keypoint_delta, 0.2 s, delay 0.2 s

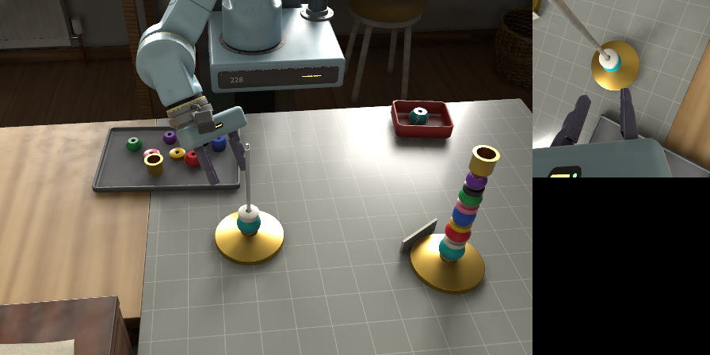R -77 559 623, 37 79 -50, -80 0 -60, 46. Camera 656, 0 67 74, 100 0 0

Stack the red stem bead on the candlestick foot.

R430522577514499532533500512
